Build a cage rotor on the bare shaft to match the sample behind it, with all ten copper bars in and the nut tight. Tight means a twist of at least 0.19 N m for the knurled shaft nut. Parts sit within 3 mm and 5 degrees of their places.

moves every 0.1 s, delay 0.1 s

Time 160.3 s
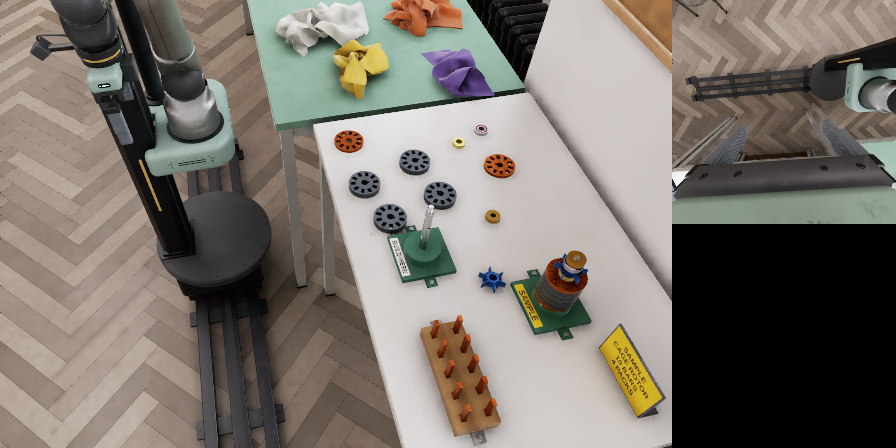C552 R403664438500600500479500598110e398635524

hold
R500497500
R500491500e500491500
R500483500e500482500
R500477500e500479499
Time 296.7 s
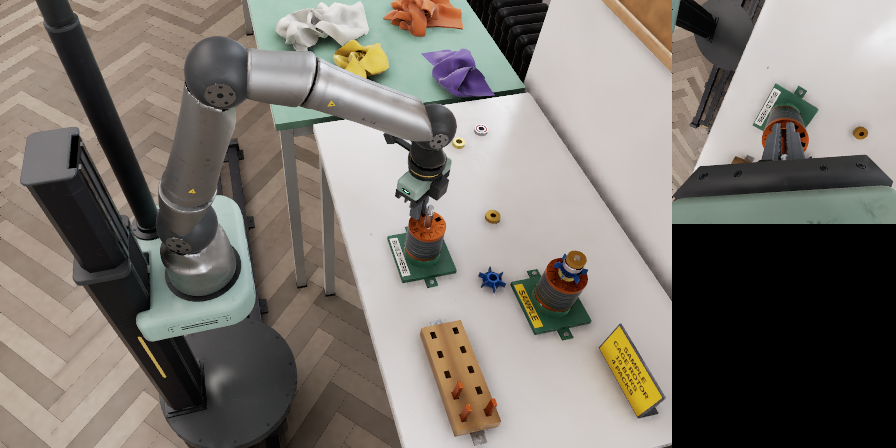C552 R538715423500600500567500574007e456619412

R500503500500500500515
hold
hold
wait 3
R500496500
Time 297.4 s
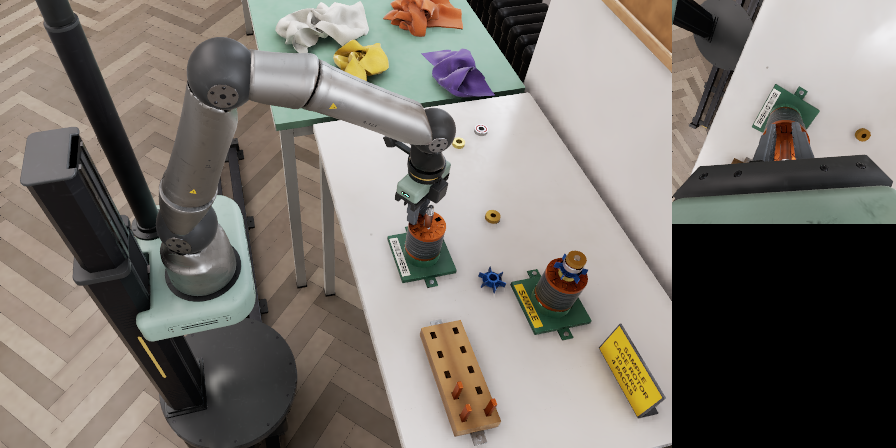C552 R538716423500600500567500574022e456619412

R500490500
R500479500
R500469500
R500469499
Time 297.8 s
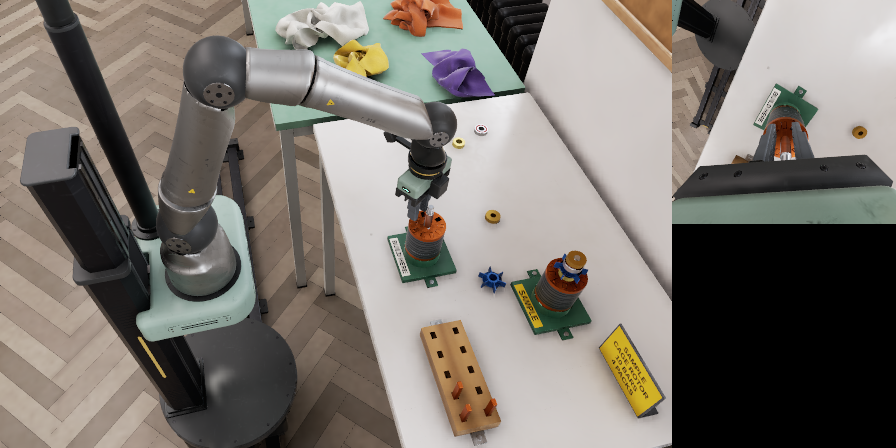C552 R538711423500600500567500574022e454618412

R500476495500501500500
R502487486500503500500
R504495474500505500500
R506499460500508500500
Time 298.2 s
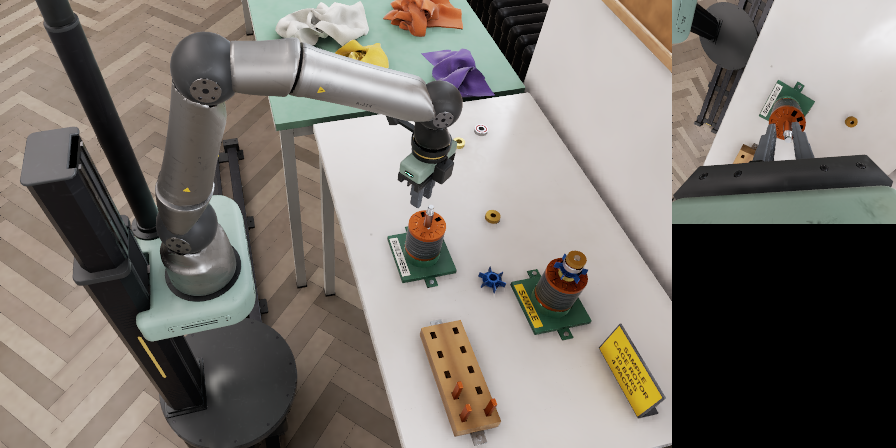C552 R538700419500600500569500572022e451617411

R507500449500511500500
R508501443500512500500
R509501441500512500500
R509500441500513500500
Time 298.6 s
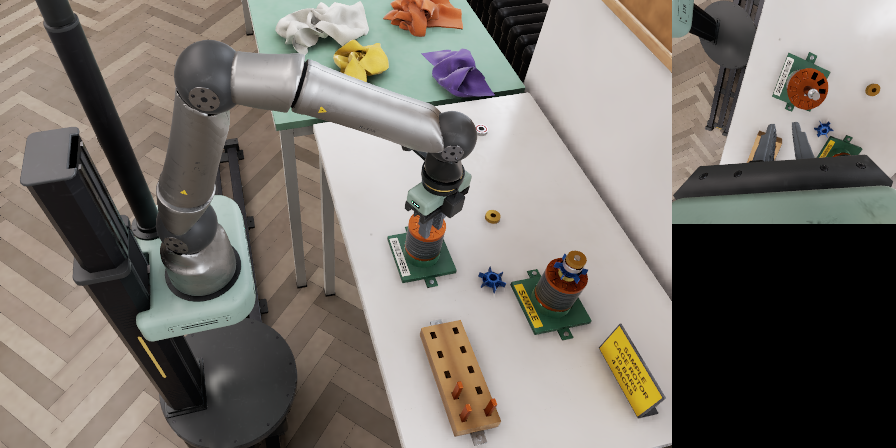C552 R541700396500600500580500560022e455619406

R508500441500513500500
R508500441499512500500e515509479
R509501441499512500500
R509506441500513500500
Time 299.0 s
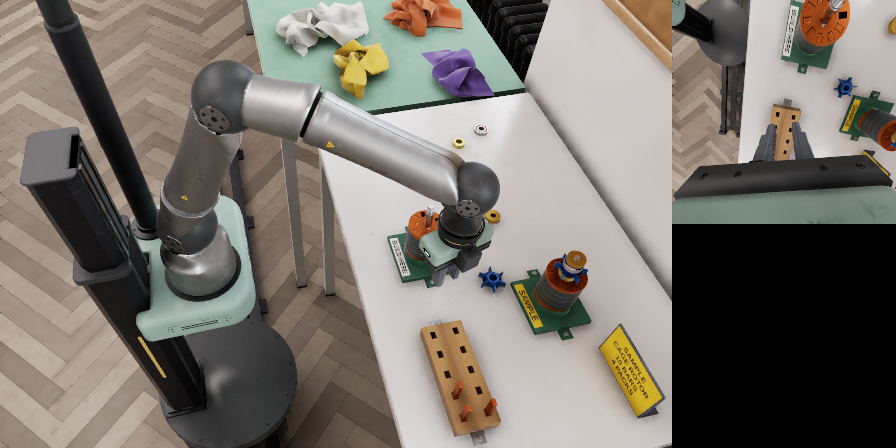C552 R545700370500600500590500543022e462623397

R508512442500513500500
R507524447499511500500
R507536455499509499500
R505539468500507499500
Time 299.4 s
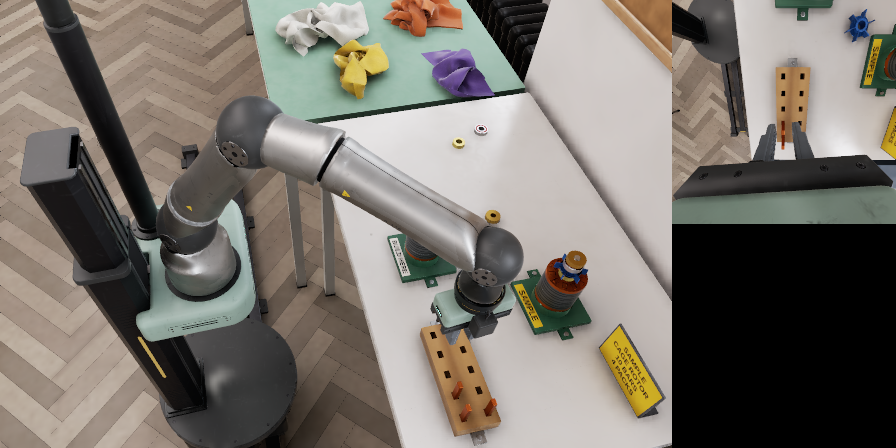C552 R548708346499600500596500526022e472631387

R502535481500504500500
R501523492499502500500
R501512498
R500504500
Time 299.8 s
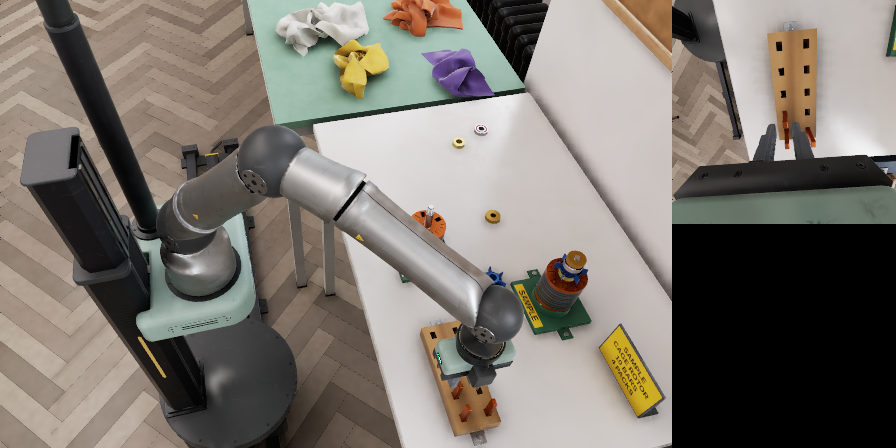C552 R549720338500600500598500521022e475634383

hold
hold
R501503500
R501506501
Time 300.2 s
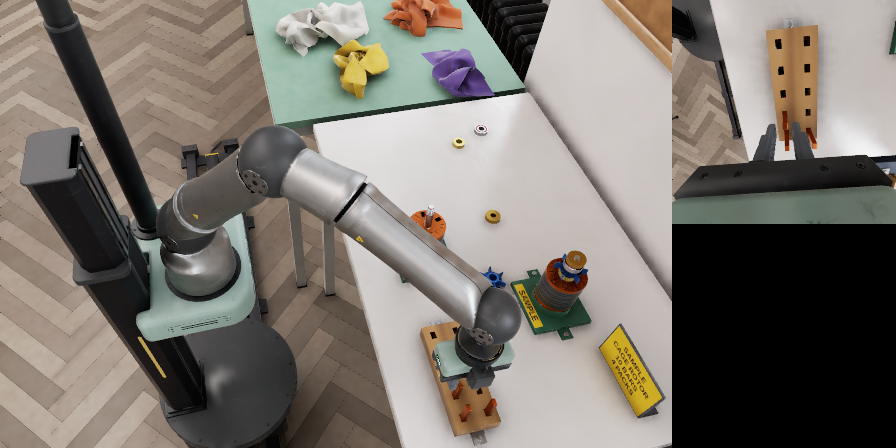C552 R549721338500600500598500521022e475635383

R500509501
R500509500
R500506500
R500502500
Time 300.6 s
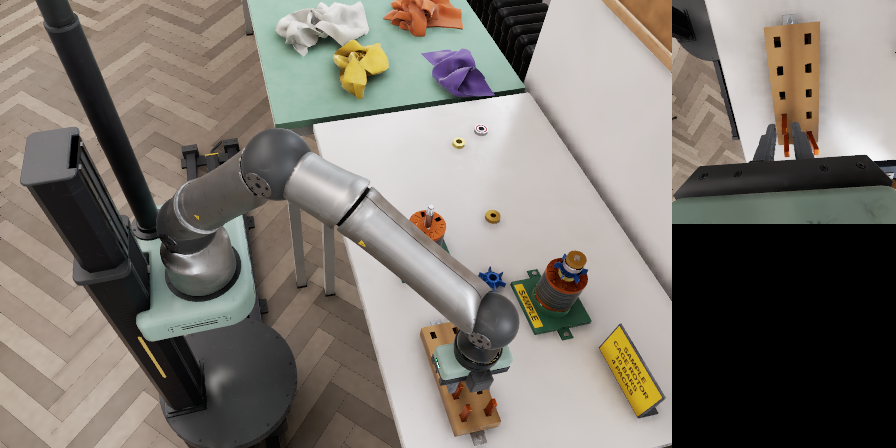C552 R549725338500600500598500521022e476635383

hold
R500500500500500500478
hold
hold
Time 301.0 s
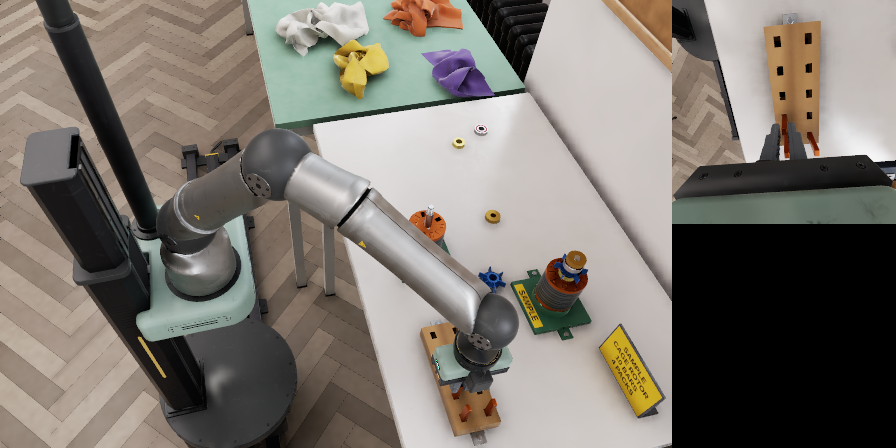C552 R549725338500600500598500521007e477636383

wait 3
R500496500
R500489500
R500477500
R500465502
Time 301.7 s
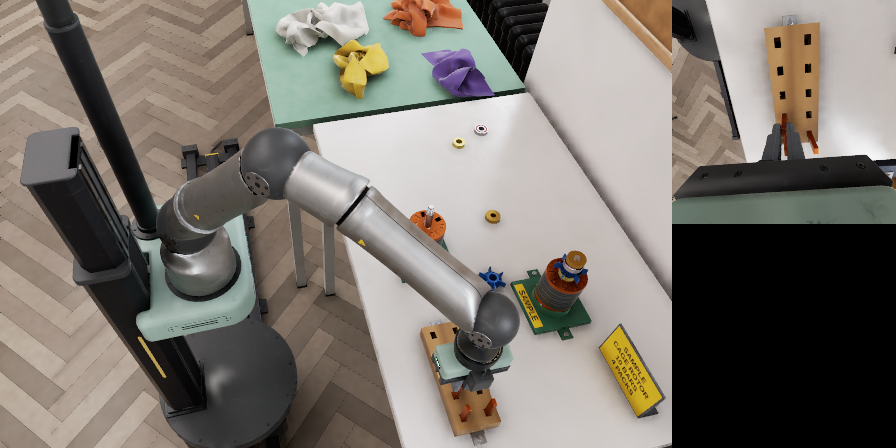C552 R549723338500600500598500521007e476635383

R499458510
R498455521
R497454536
R495454549e478481522
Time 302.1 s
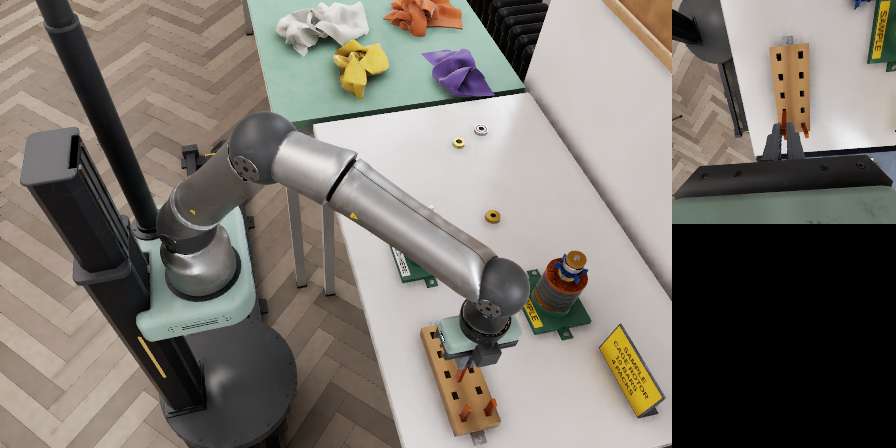C552 R548703345500600500598500521007e469628390

R494454558
R494456560
R494462561
R494470561
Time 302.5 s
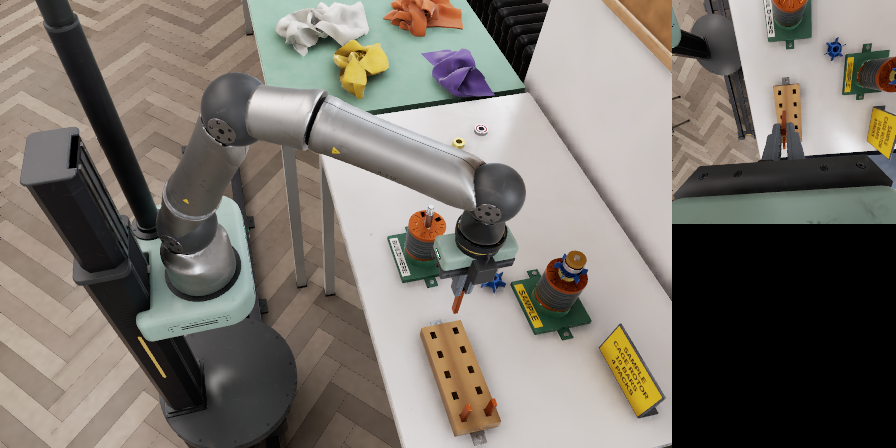C552 R546684370500600499598500521007e460621401

R494483561
R494494561
R495498559
R495499558
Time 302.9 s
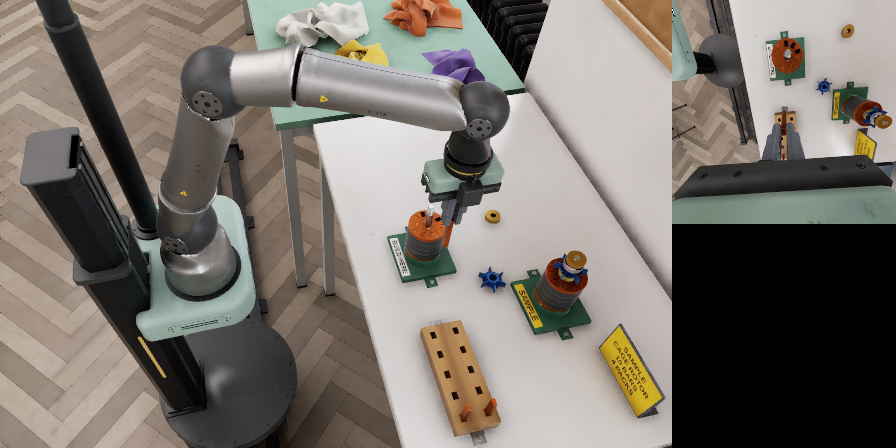C552 R544677397500600499598500521007e453618409

R495500552
R496501545
R497506535
R497513526
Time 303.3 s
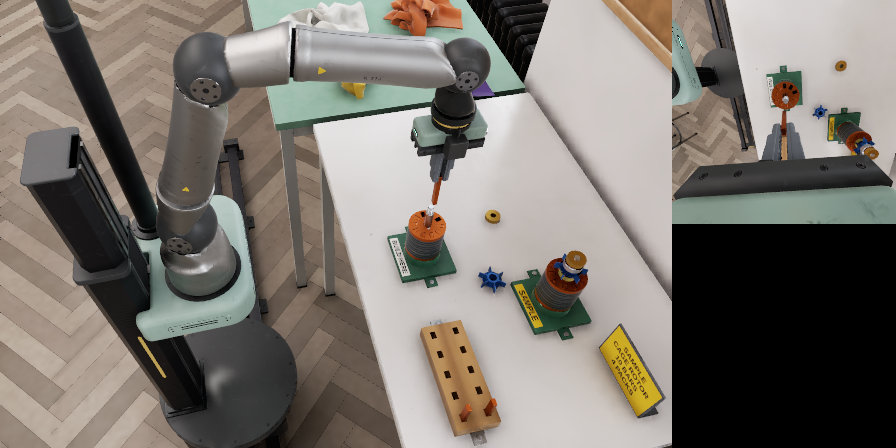C552 R542677417500600500598500521007e452617413

R498524516
R499534509
R500535503
R500529501
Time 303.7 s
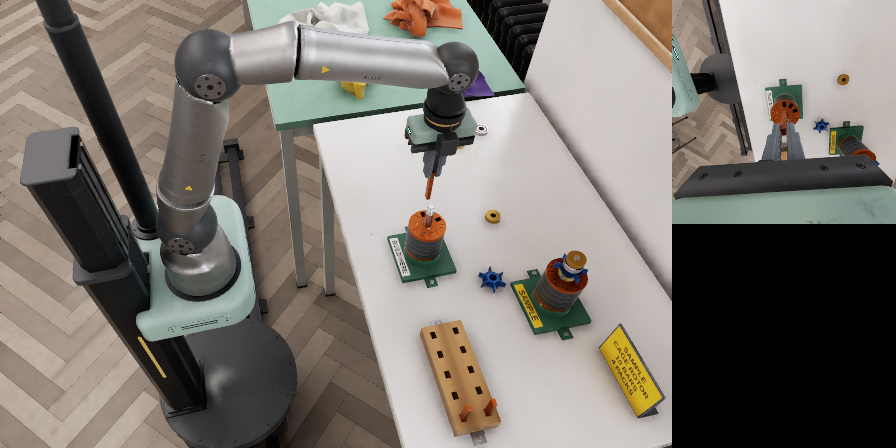C552 R541687425500600500598500521007e452618414

R500518500
R500509500
R500504499
R500503499
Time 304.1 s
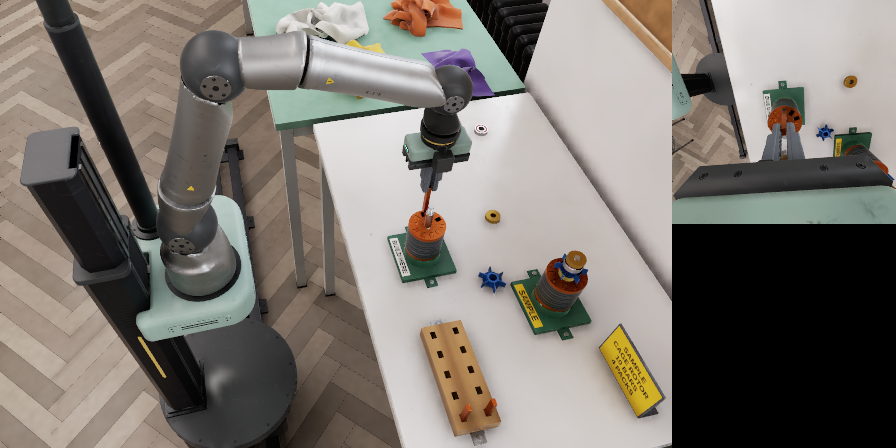C552 R541696426500600500598500521007e454618415

hold
R500500500
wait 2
R500501500
R499503500
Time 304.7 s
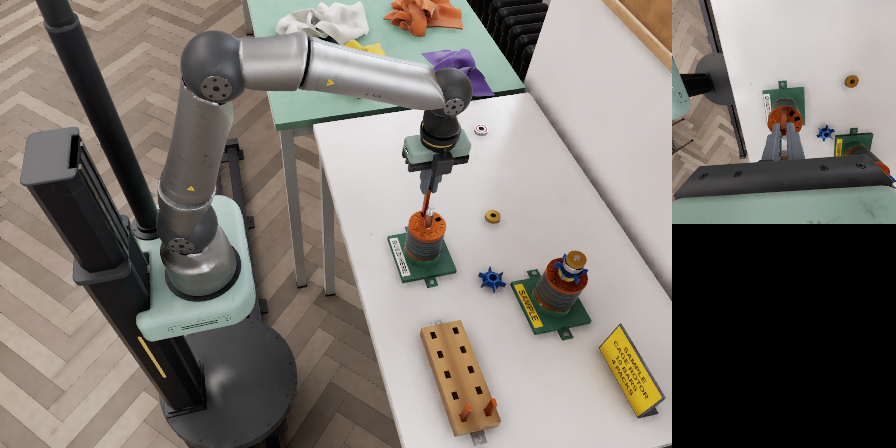C552 R541697425500600500598500521007e454618414

R499504500
R499504500
R500504500
R500504500
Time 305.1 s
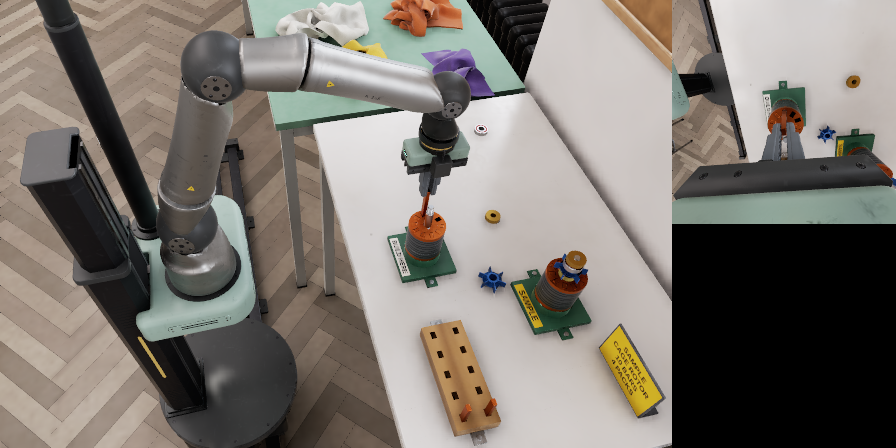C552 R541699425500600500598500521007e454618414

R500503500
hold
hold
R500507500
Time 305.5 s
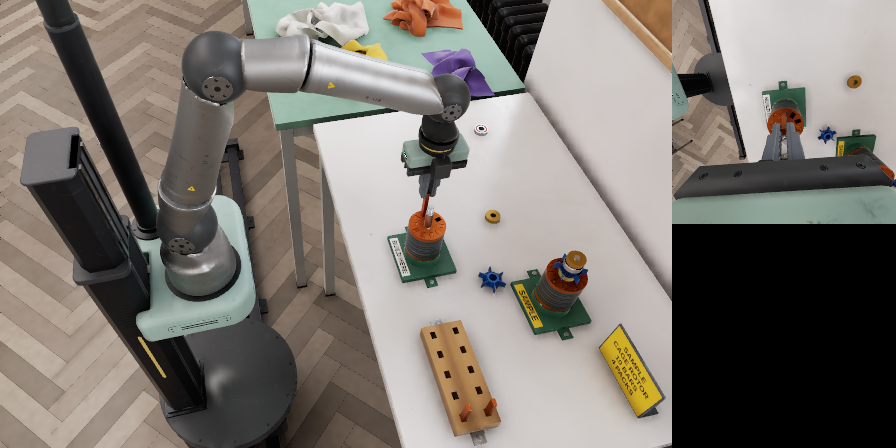C552 R541700425500600500598500521007e454618415

R500514500
R500518500
R500519500
R500520500
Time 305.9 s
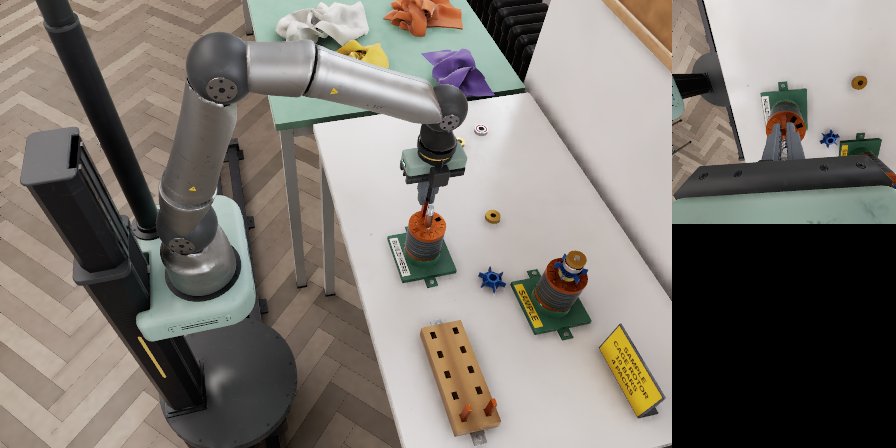C552 R541706425500600500598500521007e456619415

R500519500
R500516500
R500513500
R500508500
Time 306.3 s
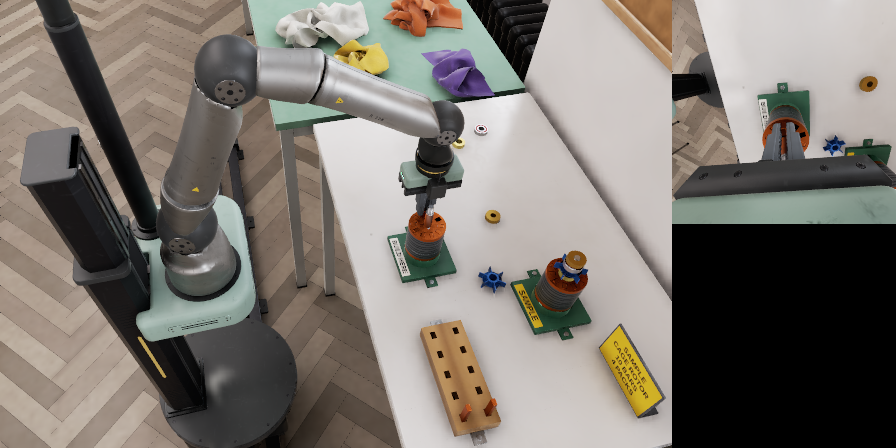C552 R541715425500600500598500521007e459620415

R500503500500500500515
hold
hold
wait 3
R500495500
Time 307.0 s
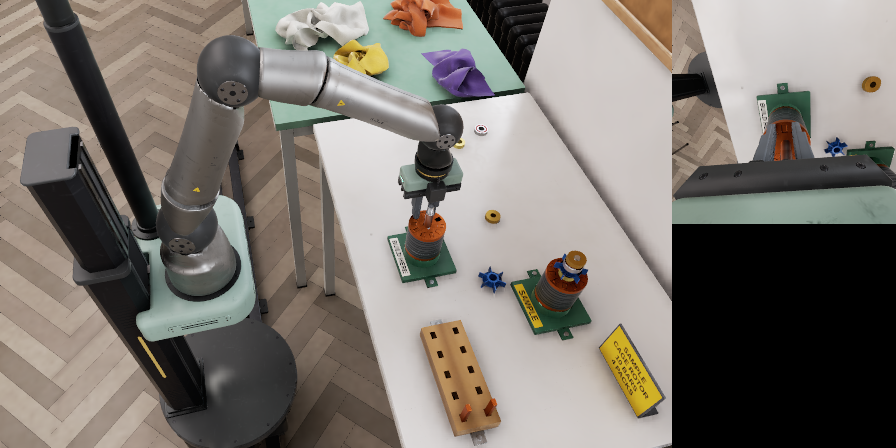C552 R541716425500600500598500521022e459620415

R500488500
R500476500
R500468500
R500470498
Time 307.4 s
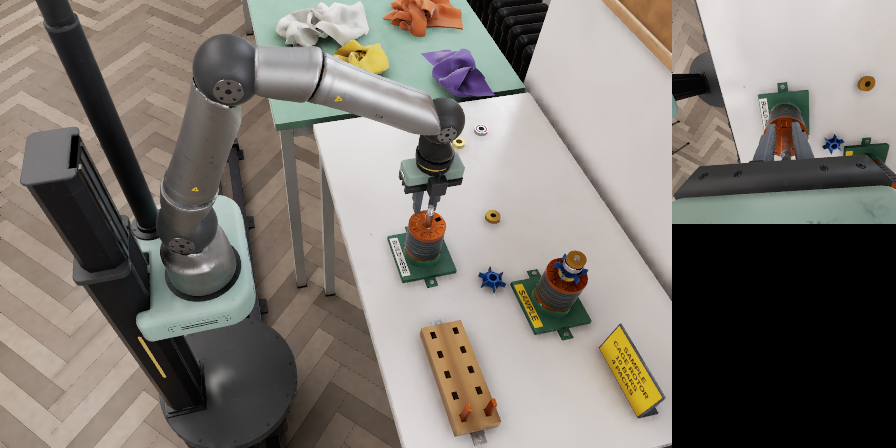C552 R541708425500600500598500521022e456619415

R502478493
R505489480
R508497467e504502489
R511500453
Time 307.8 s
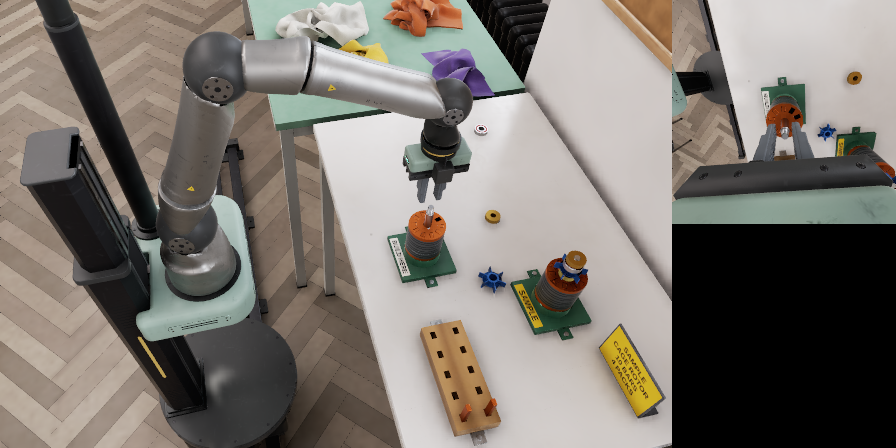C552 R543700419500600500598500521022e456619412

R513500443
R514500439
R514500438
R514500438
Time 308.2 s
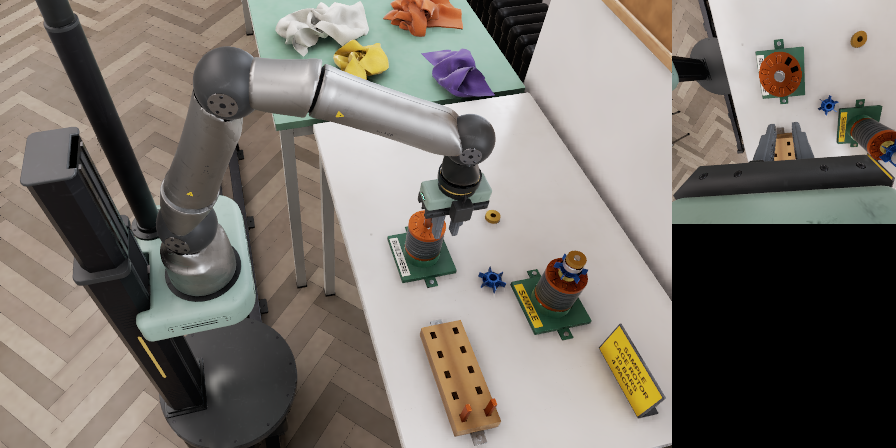C552 R548700394500600500598500521022e462622405

R514501438
R515501438
R514501438
R514503438
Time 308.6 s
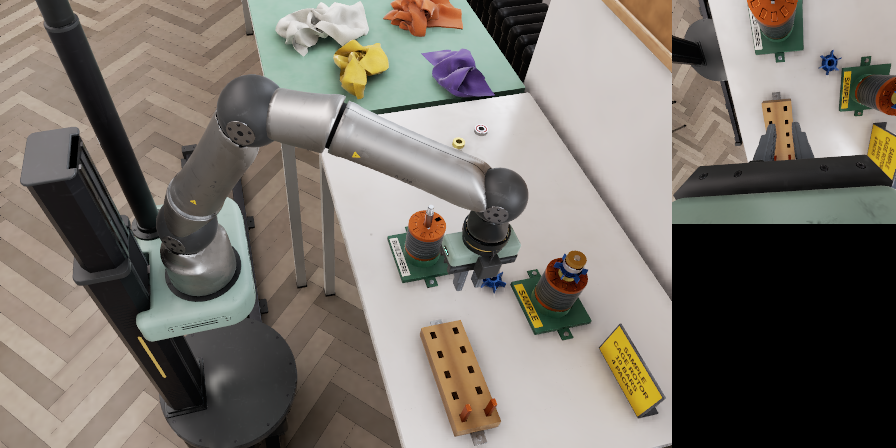C552 R553700370500600500598500521022e469626398

R514507439e522524467
R514520442
R512533447
R509540463
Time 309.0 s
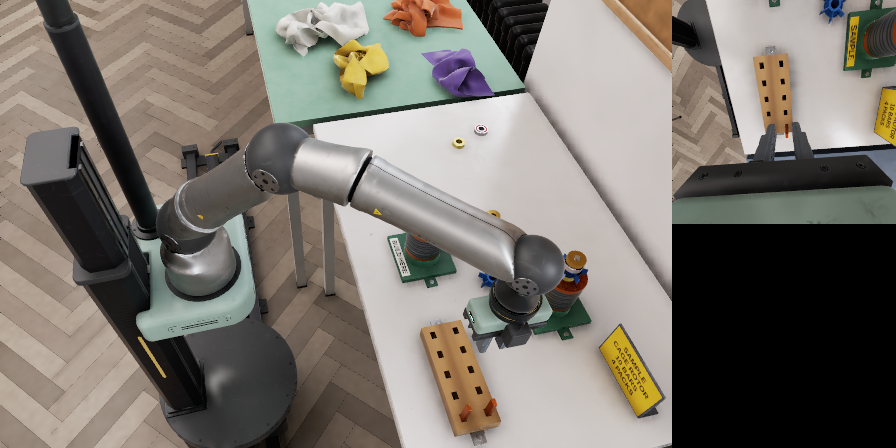C552 R560706340499600500598500521022e482641381

R505539476
R503528488
R502515496
R500505500
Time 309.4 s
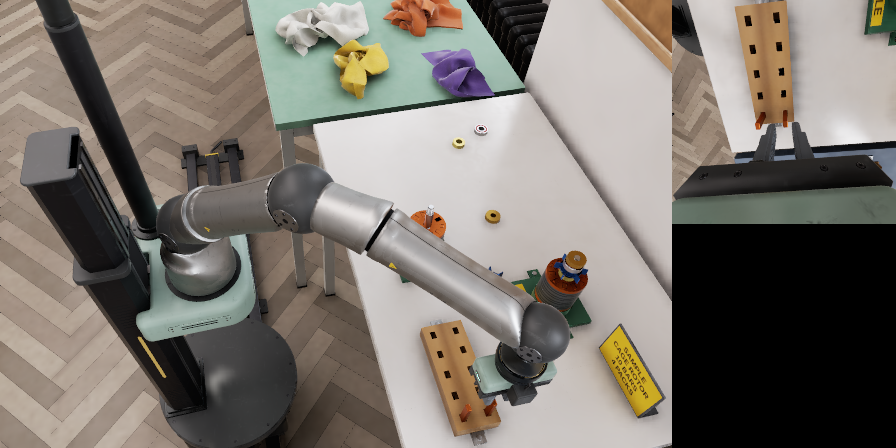C552 R562720331499600500598500521022e485646376

hold
hold
hold
R501503501
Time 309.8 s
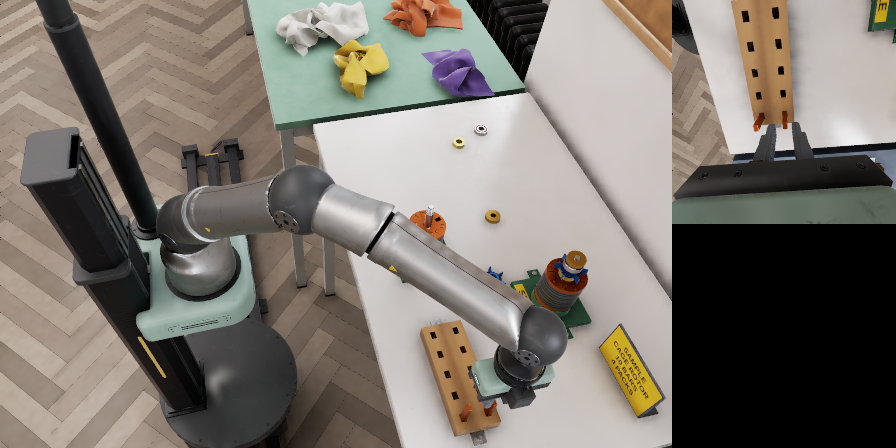C552 R562721331500600500598500521022e485646376

R501507501
R500510500
R500510500
R500506500
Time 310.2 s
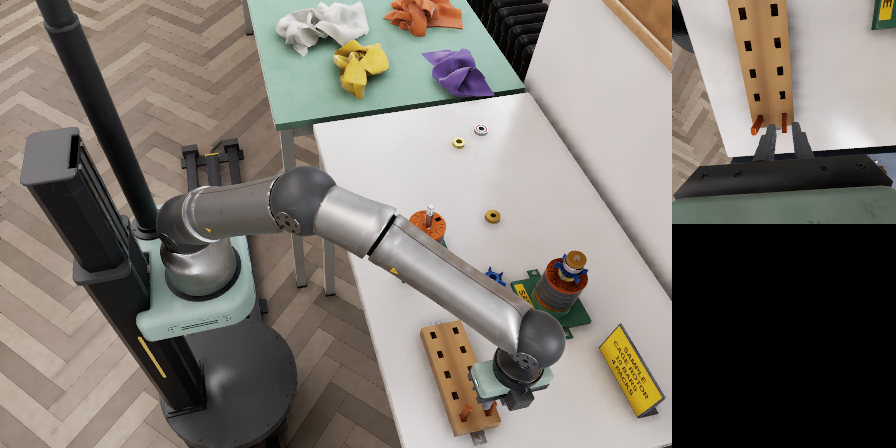C552 R562724331500600500598500521022e486647376

hold
hold
R500500500500500500478
hold
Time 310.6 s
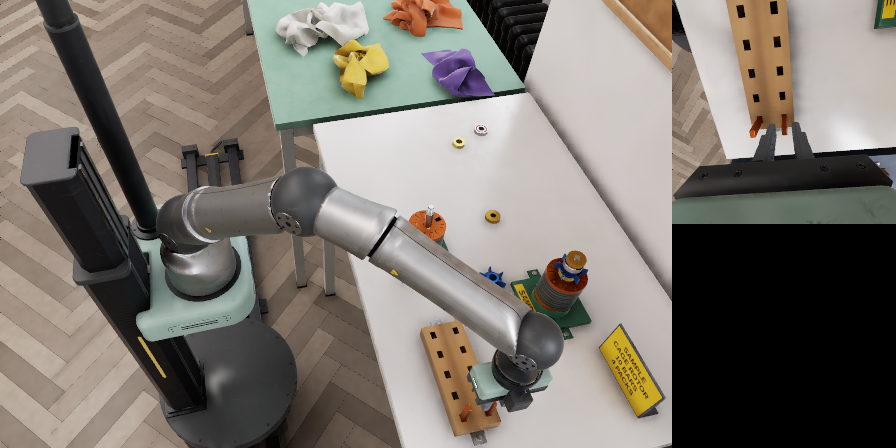C552 R562725331500600500598500521007e486647376

hold
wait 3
R500496500
R500489500
R500476500
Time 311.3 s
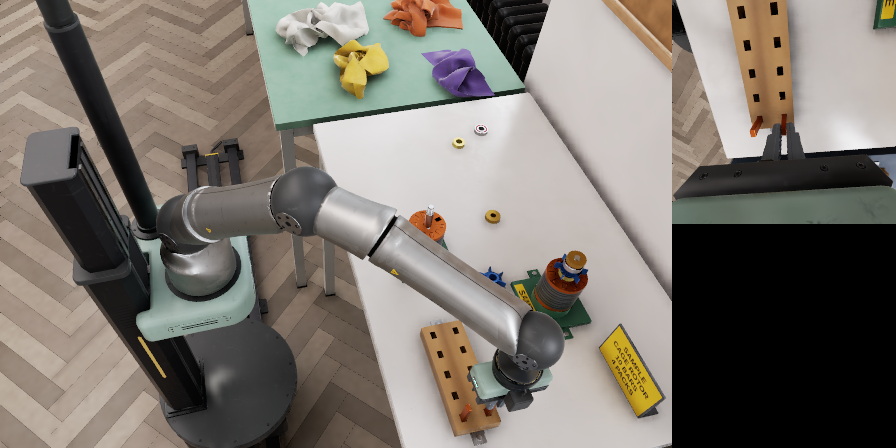C552 R562724331500600500598500521007e486647376

R499464503500501500500
R498456512500504500500
R497453523500509500500
R494455538500515500500
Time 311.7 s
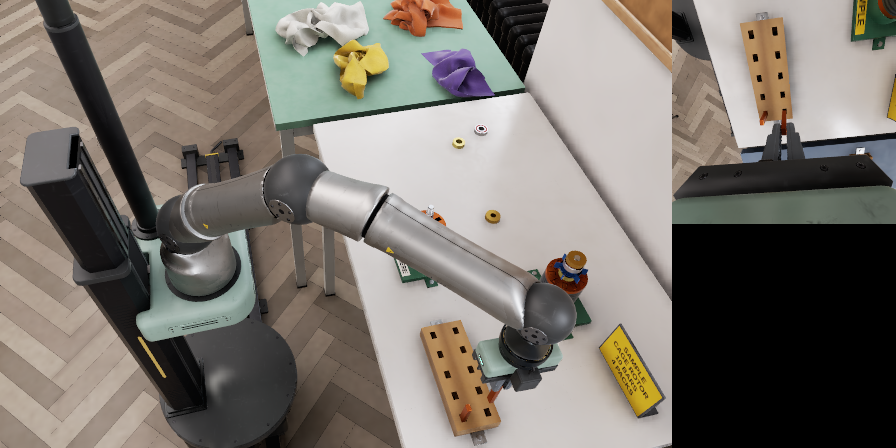C552 R561705336500600500599500514007e483641381

R492459552500521500500
R491471560500524500500
R490484562501524500500
R490493561501524500500
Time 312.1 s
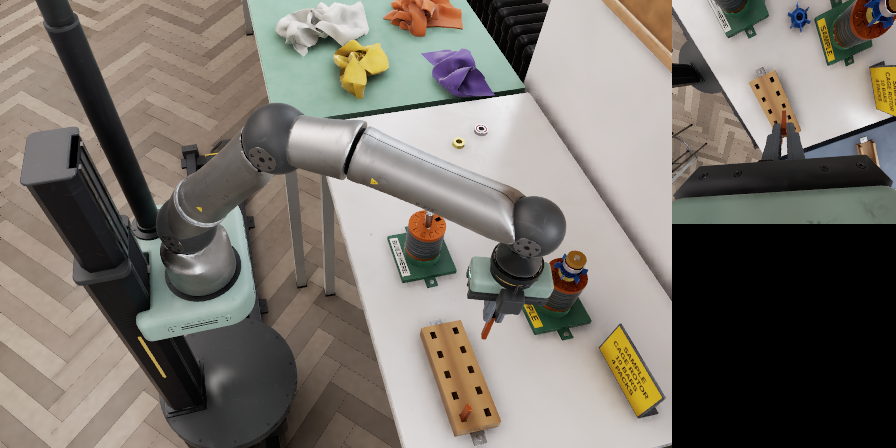C552 R558692361500600500598500480007e474630396

R490497562500525500500
R491500562500525501500e481487523
R490500562501524501500
R490500560501524500500
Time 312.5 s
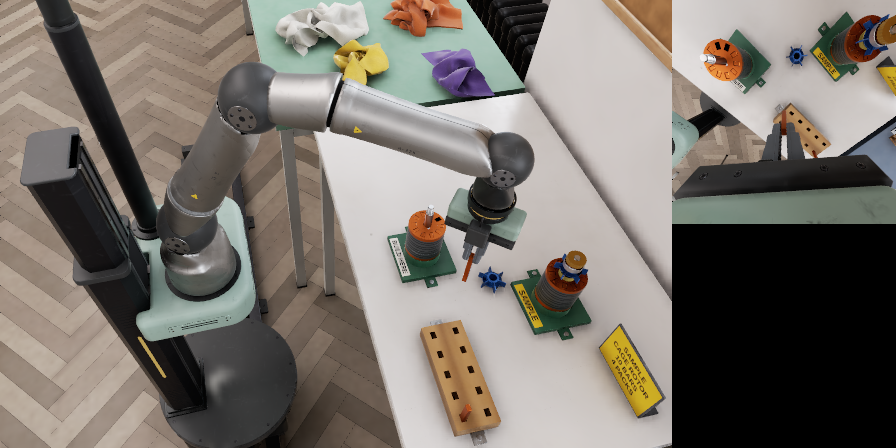C552 R554692388500600500584500445007e466623407

R491499560500524500500
R492499555500522500500
R493500548500519500500
R494502538500516500500
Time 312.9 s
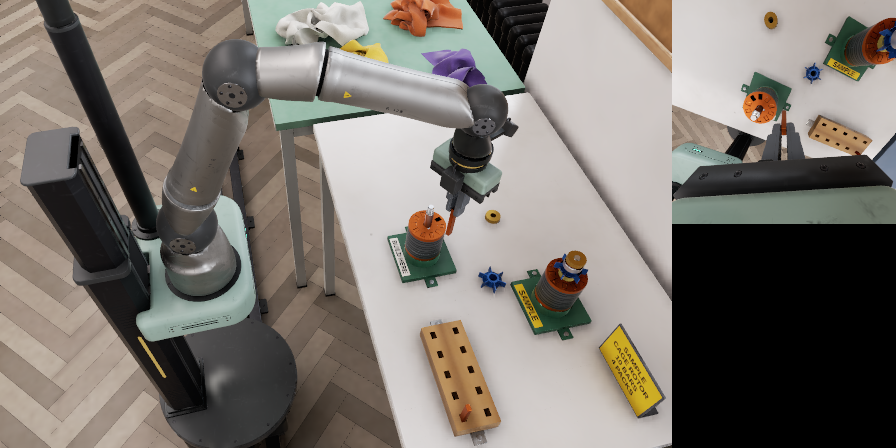C552 R550692413500600500561500421007e460621415

R495505528500512500500
R497508518501507500500
R498510510501504500500
R500509504
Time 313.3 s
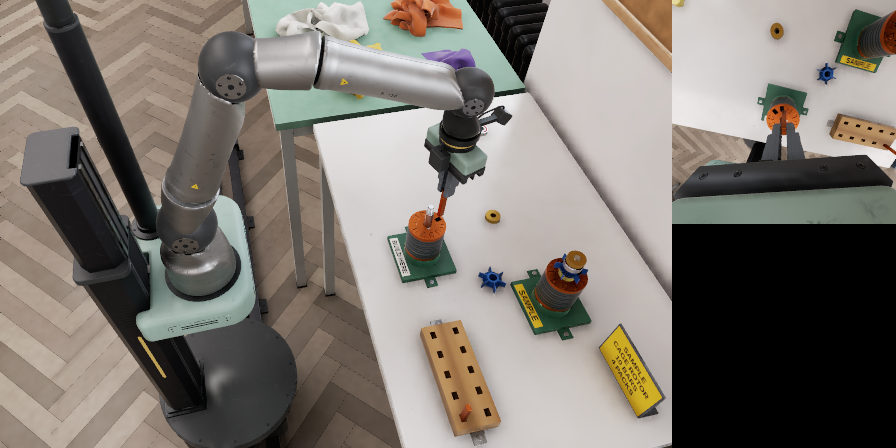C552 R549695422500600500550500414007e459620417

R500505501
R500504500
R500503500
R500502500
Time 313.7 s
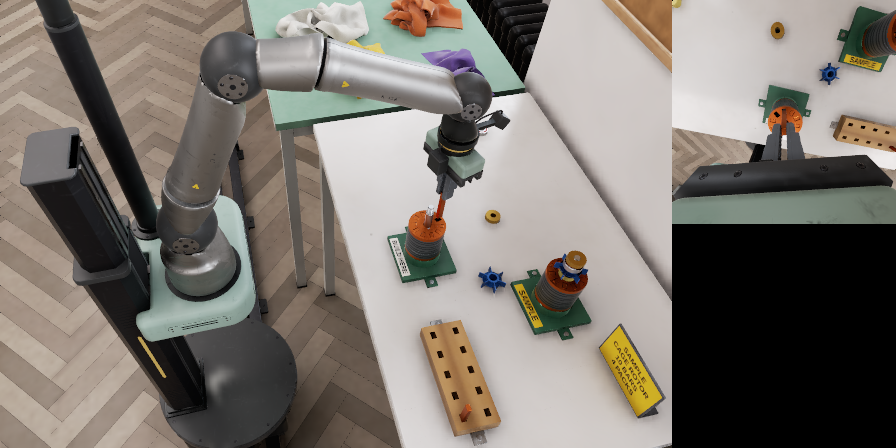C552 R549697422500600500550500413007e460620418

hold
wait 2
R500501500
R500502500
R500504501
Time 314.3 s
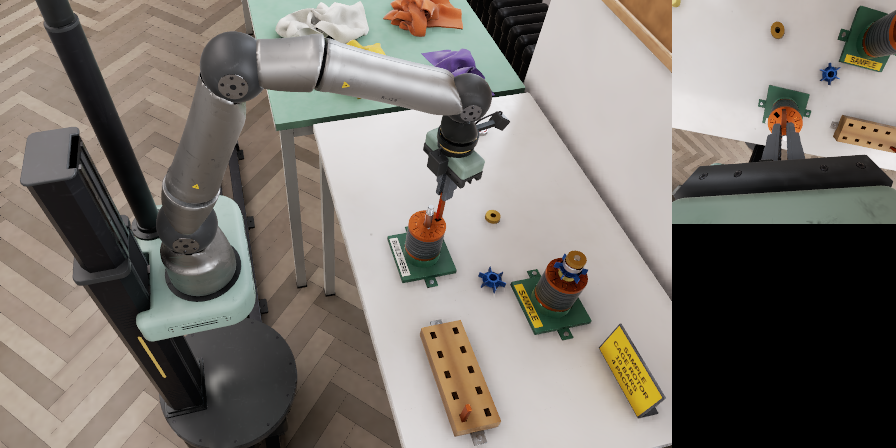C552 R549698422500600500550500413007e460621418

R500504501
R499504500
R499504500
R500504500
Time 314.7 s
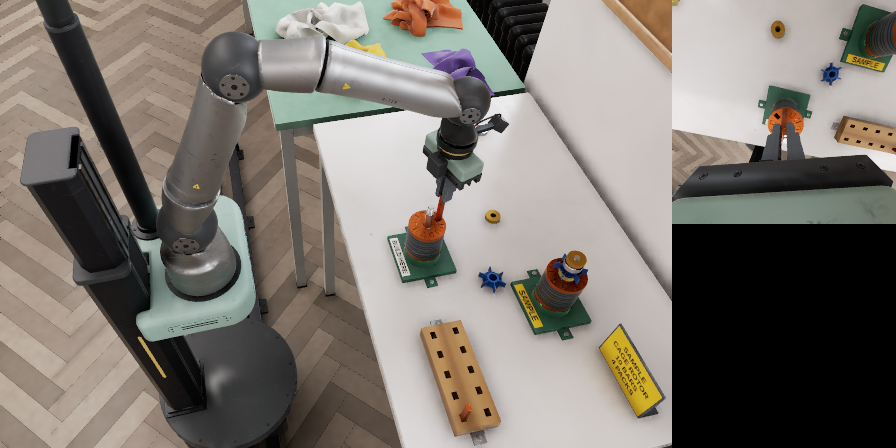C552 R548699422500600500550500413007e460621418

hold
hold
hold
R500506500
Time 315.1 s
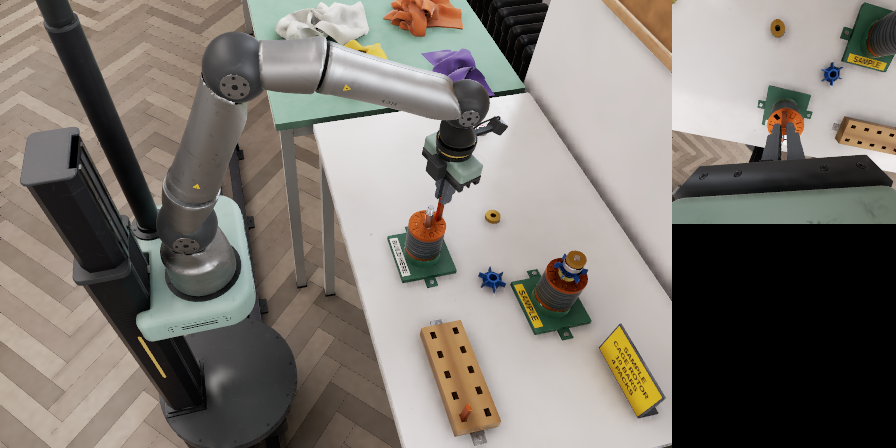C552 R548700422500600500550500413007e460621418

R500514500
R500518500
R500518500
R500519500
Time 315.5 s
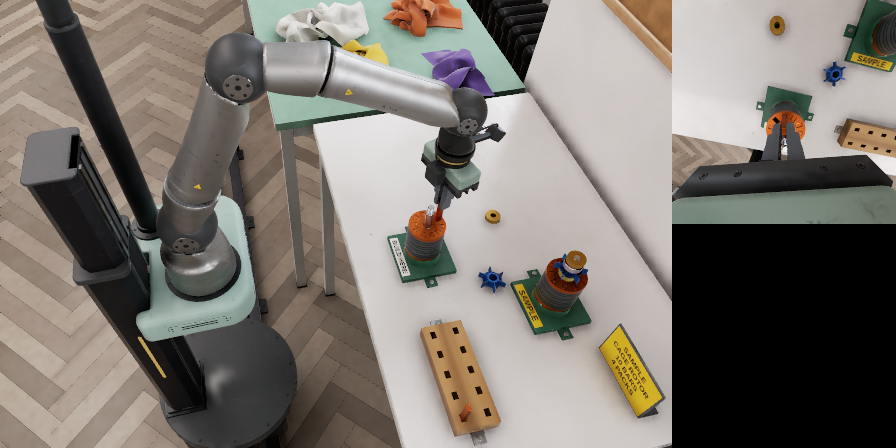C552 R549705422500600500550500413007e462621418

R500519500
R500517500
R500513500
R500507500
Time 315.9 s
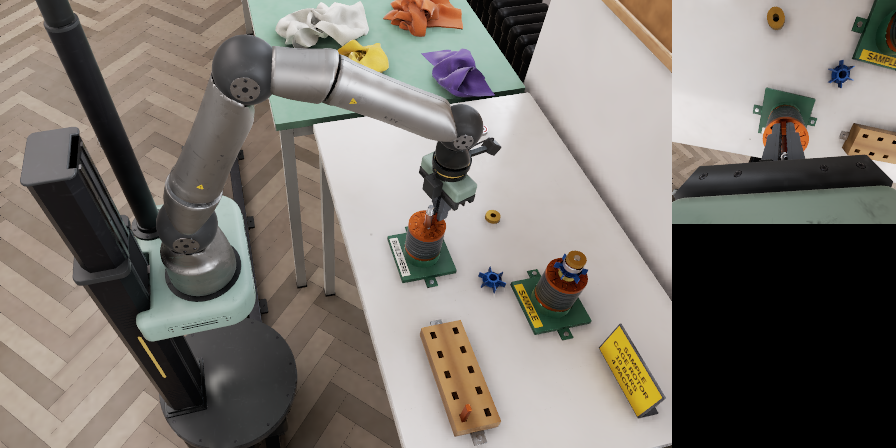C552 R549714422500600500550500413007e464622418

R500503500500500500515
hold
hold
hold
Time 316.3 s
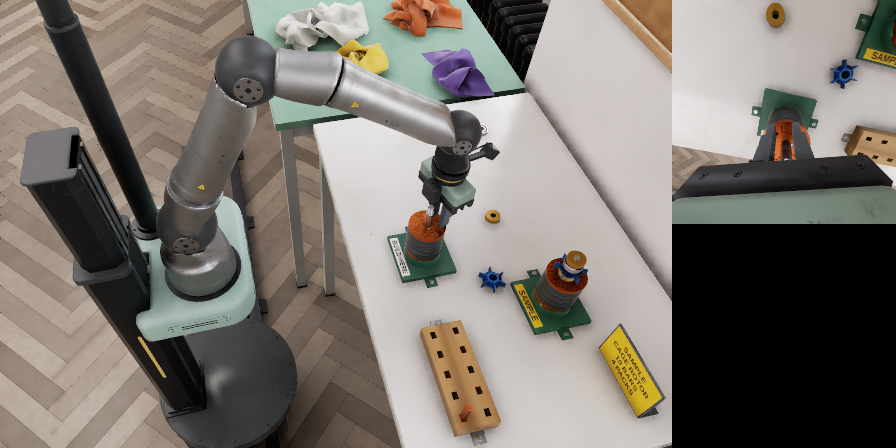C552 R549716422500600500550500413022e465623418

hold
hold
R500495500
R500489500
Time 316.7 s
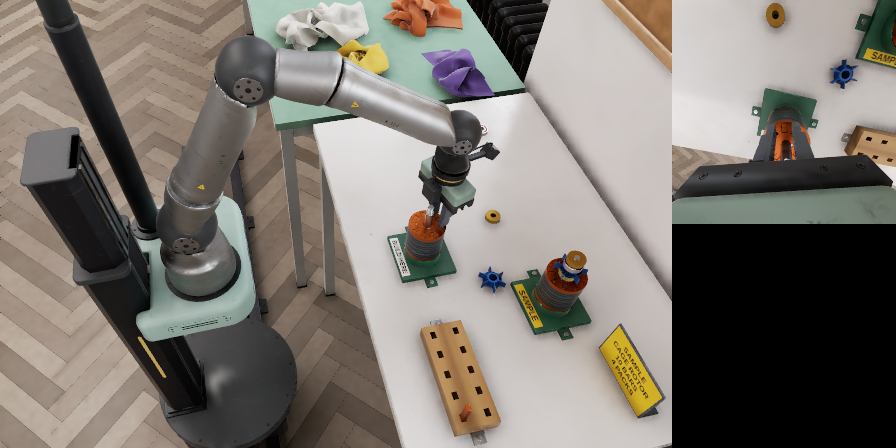C552 R549716422500600500550500413022e465623418

R500477500
R499468500
R499469498500499500500
R500477494500498500500
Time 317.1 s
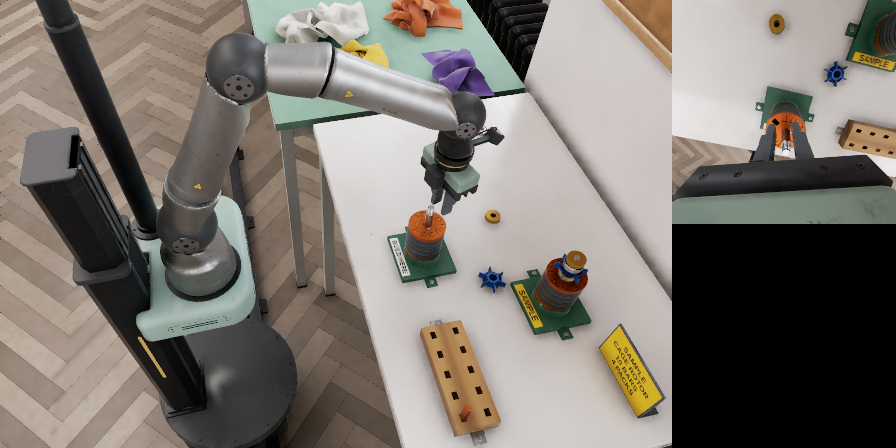C552 R548703422500600500551500414022e461621418

R501488482500493500500
R501497468500488500500
R502500454500482501500
R502500444500478501500
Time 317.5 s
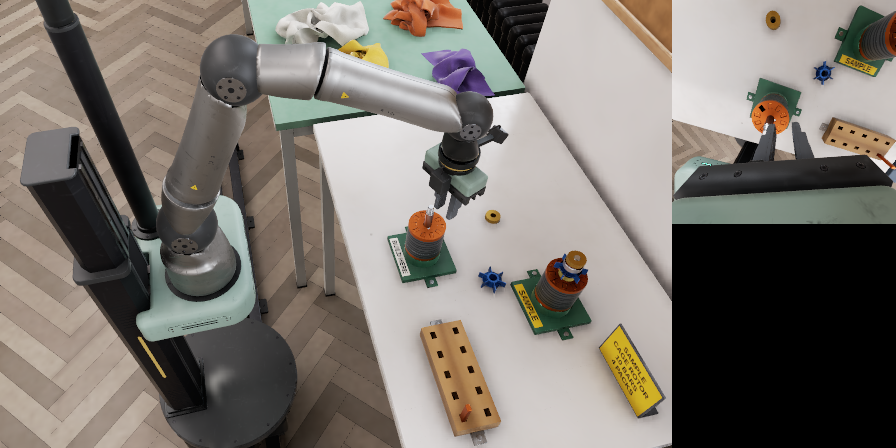C552 R549700412500600500562500421022e460621416

R503501438500477500500
R502500437500476499500e507504477
R502500437499476500500e508506476
R502500437499476500500
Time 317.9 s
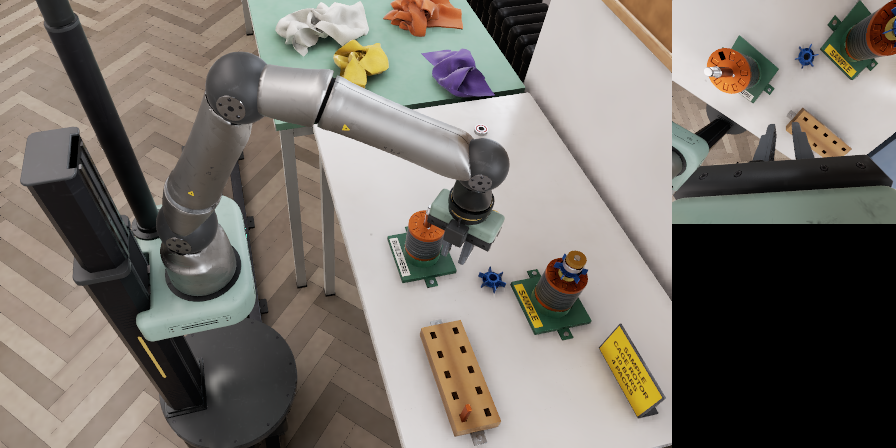C552 R549700381500600500588500452022e464623405

R503501438500475500500
R502501437500475500500
R502504437500476500500
R502509439500476500500
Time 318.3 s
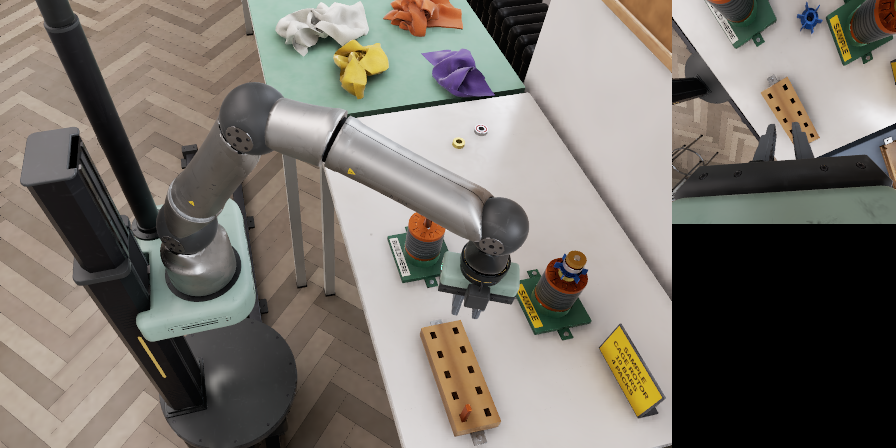C552 R550701353500600501599500487022e470628393

R502521443499478500500
R502533449499480499500
R502539462500485500500
R501538476500491500500
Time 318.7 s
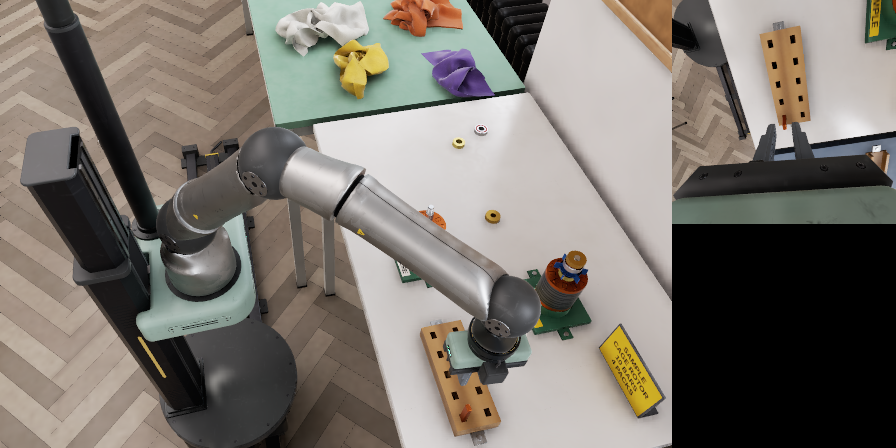C552 R551713331500600501599500517022e477637380

R501527489499495500500
R500514497
R500505500
hold
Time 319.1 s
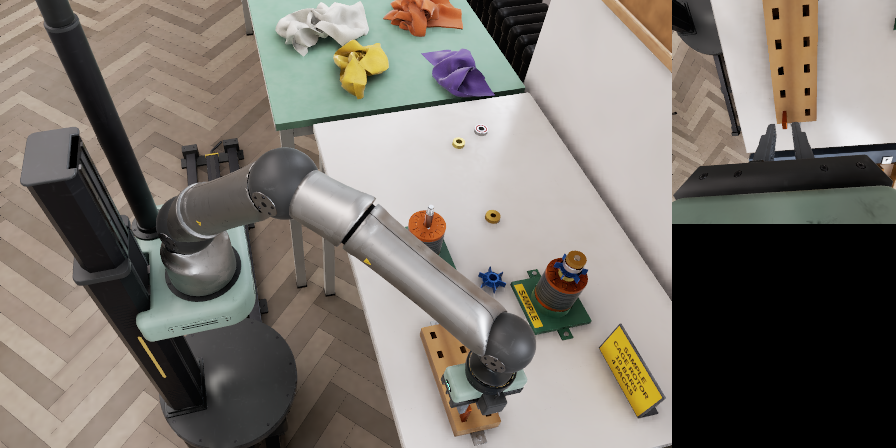C552 R551721329500600500598500521022e479640378

hold
hold
R501503500
R501506500
R500509500
